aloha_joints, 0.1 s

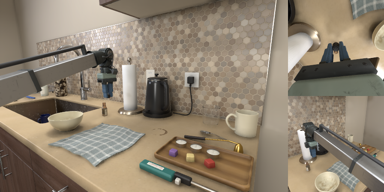R joints -51 105 218 265 0 -105 -82, 652 732 133, 0 0 -100, -74 -67 0, 23. Camera 724 -178 291, 14 97 -19, 99 -14 -2
[-0.883, 1.839, 0.218, 0.265, -0.003, -1.839, -1.429, 0.24]

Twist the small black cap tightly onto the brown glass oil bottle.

[-0.916, 1.835, 0.221, 0.267, -0.003, -1.834, -1.671, 0.00]
